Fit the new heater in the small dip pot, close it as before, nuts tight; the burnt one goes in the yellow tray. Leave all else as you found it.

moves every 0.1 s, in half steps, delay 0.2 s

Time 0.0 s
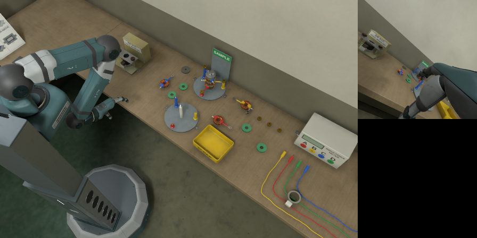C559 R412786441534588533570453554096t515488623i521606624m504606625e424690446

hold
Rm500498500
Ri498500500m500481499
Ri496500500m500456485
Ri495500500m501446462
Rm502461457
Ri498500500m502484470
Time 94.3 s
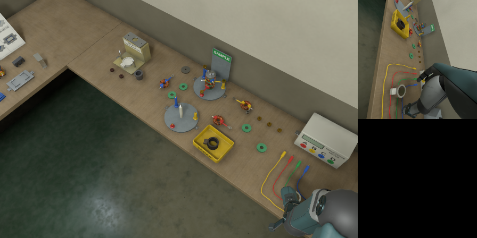C559 R598781323541591501496500600047t515505625i515589626m506544574e574645280

R548572546500500497500
R546568545502500496500
R539560538502500496500
R531546529
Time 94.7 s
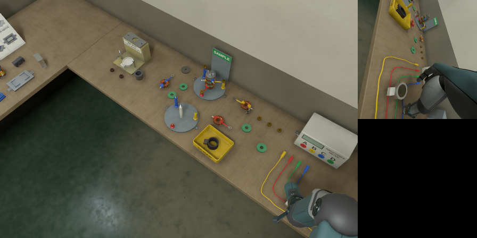C559 R608795332543590501497500600047t515505625i515589626m506544574e578661282

R515526516
hold
hold
R500498500
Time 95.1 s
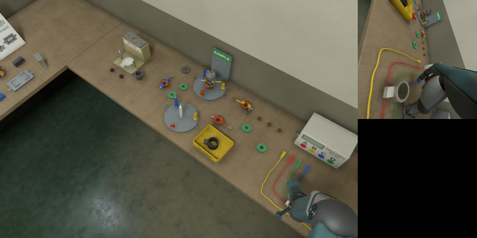C559 R612802336544590501497500600047t515505625i515589626m506544574e579669282

R500498500500500500500
hold
R500500500
hold
R500502500
R500514500
R498530501
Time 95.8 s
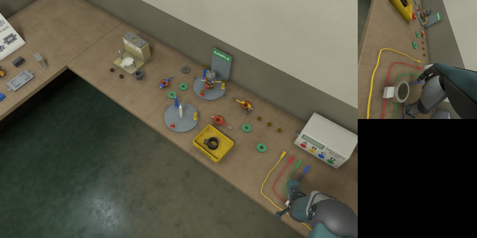C559 R612802336544590501497500600047t515505625i515589626m506544574e579669282

R500540503
R498544501
R500536500
R499526498
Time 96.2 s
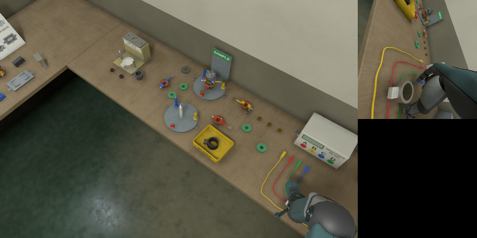C559 R612808336544590501497500600047t515505625i515589626m506544574e579677281

R498512501
R498504501
hold
Rt500504500i500497500
